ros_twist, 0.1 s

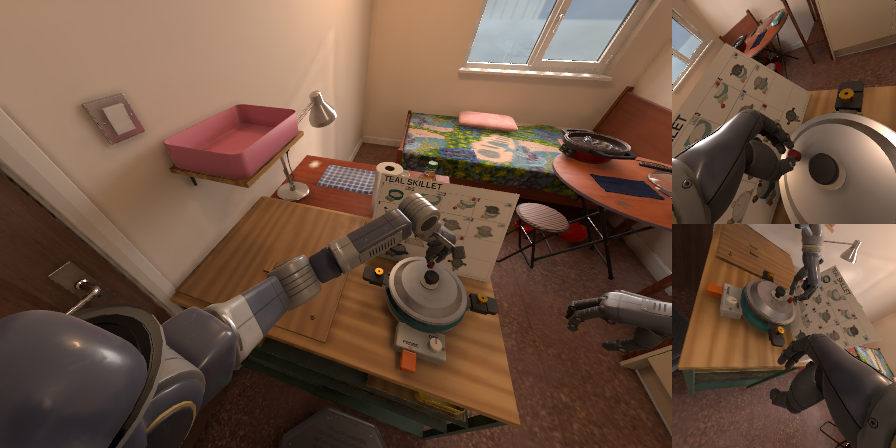R 432 -426 192, 0 0 -100, 53 85 1, 39, tips 15 20 124, 24 74 126, 6 74 125, -10 40 66, -21 38 60. L 578 -131 148, 0 0 -100, -70 72 0, 9, tips 15 -33 124, 24 -57 126, 6 -58 126, -10 -40 66, -22 -39 60. Base. Camera 112 22 673, 69 21 -69, 30 -96 0

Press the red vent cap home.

right_twist: {linear: {x: 0.000, y: 0.000, z: 0.000}, angular: {x: 0.00, y: 0.00, z: 0.00}}
right_gripper: {position: 0.039}
right_thumb: {thumb_x: 0.000, thumb_y: 0.000, thumb_z: 0.000}
right_index: {index_x: 0.000, index_y: 0.000, index_z: 0.000}
right_middle: {middle_x: 0.000, middle_y: 0.000, middle_z: 0.000}
right_ring: {ring_x: 0.000, ring_y: 0.000, ring_z: 0.000}
right_little: {little_x: 0.000, little_y: 0.000, little_z: 0.000}
left_twist: {linear: {x: -0.001, y: -0.005, z: -0.008}, angular: {x: 0.00, y: 0.00, z: 0.00}}
left_gripper: {position: 0.001}
left_thumb: {thumb_x: 0.000, thumb_y: 0.000, thumb_z: 0.000}
left_index: {index_x: 0.000, index_y: 0.016, index_z: 0.000}
left_middle: {middle_x: 0.000, middle_y: 0.000, middle_z: 0.000}
left_ring: {ring_x: 0.000, ring_y: 0.000, ring_z: 0.000}
left_little: {little_x: 0.000, little_y: 0.000, little_z: 0.000}
cmd_vel: {linear: {x: 0.000, y: 0.000}, angular: {z: 0.00}}
